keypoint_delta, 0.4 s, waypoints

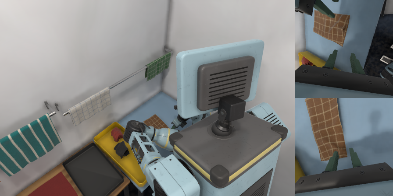R 215 1038 775, -24 96 12, 76 10 64, 34. L 176 1031 630, -33 81 49, 53 58 -61, 40. Base. Camera 1099, 2 70 72, 100 -2 0

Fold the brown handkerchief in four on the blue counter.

R501518495502501501502500501 L502511486499497511515484525 B500500500
